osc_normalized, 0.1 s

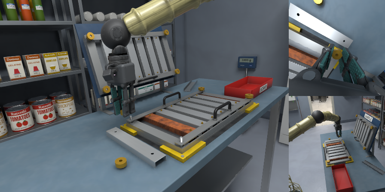R 916 53 92, 1 0 -100, 99 -14 1, 26. Base. Camera 577 498 295, 48 -83 -29, -87 -48 -8

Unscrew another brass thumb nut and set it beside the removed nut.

[-0.015, 0.140, -0.040, 0.002, 0.001, -0.231, 0.64, 0.000, 0.000, 0.000]
